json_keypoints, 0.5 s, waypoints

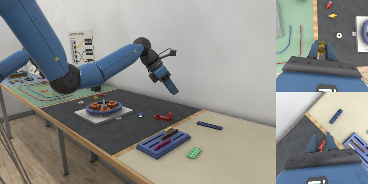R 615 -400 138, 42 -40 -82, -69 -72 0, 31. L 481 256 118, 53 -17 -83, -32 -95 -1, 27. Base. Camera -119 -811 360, 75 61 -26, 63 -78 -4
{"right": {"points": [565.2, -352.6, 236.1, 632.8, -381.8, 138.1, 597.9, -418.5, 138.0]}, "left": {"points": [417.1, 275.8, 217.7, 473.4, 233.5, 117.8, 488.2, 277.8, 118.3]}, "base": [0.0, 0.0, 0.000]}

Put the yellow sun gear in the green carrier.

{"right": {"points": [565.2, -352.6, 236.1, 632.8, -381.7, 138.1, 597.9, -418.4, 138.0]}, "left": {"points": [445.7, 104.4, 226.9, 492.1, 54.8, 127.5, 504.6, 70.6, 127.4]}, "base": [0.0, 0.1, 0.000]}
